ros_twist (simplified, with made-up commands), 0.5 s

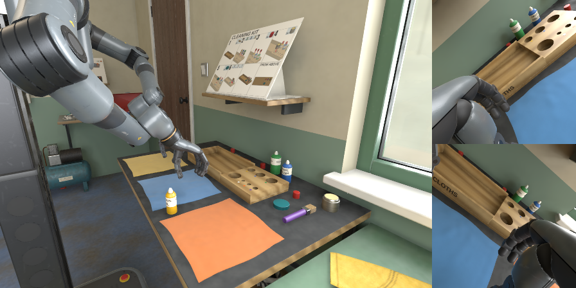R 353 -241 101, 0 0 -100, 100 -7 0, 46, tips 16 16 124, 26 78 125, 6 79 125, -15 79 121. L 376 -44 109, 0 0 -100, -100 8 -1, 47, tips 17 -15 123, 26 -78 124, 6 -78 124, -15 -79 121. Camera 37 -895 417, 52 80 -29, 84 -55 -1

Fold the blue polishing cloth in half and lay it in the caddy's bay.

right_twist: {linear: {x: -0.018, y: 0.023, z: -0.107}, angular: {x: 0.00, y: 0.00, z: 0.00}}
right_gripper: {position: 0.047}
right_thumb: {thumb_x: 0.000, thumb_y: 0.000, thumb_z: 0.000}
right_index: {index_x: 0.000, index_y: 0.000, index_z: 0.000}
right_middle: {middle_x: 0.000, middle_y: 0.000, middle_z: 0.000}
right_ring: {ring_x: 0.000, ring_y: 0.000, ring_z: 0.000}
left_twist: {linear: {x: -0.027, y: 0.001, z: -0.121}, angular: {x: 0.00, y: 0.00, z: 0.00}}
left_gripper: {position: 0.047}
left_thumb: {thumb_x: 0.000, thumb_y: 0.000, thumb_z: 0.000}
left_index: {index_x: 0.000, index_y: 0.000, index_z: 0.000}
left_middle: {middle_x: 0.000, middle_y: 0.000, middle_z: 0.000}
left_ring: {ring_x: 0.000, ring_y: 0.000, ring_z: 0.000}
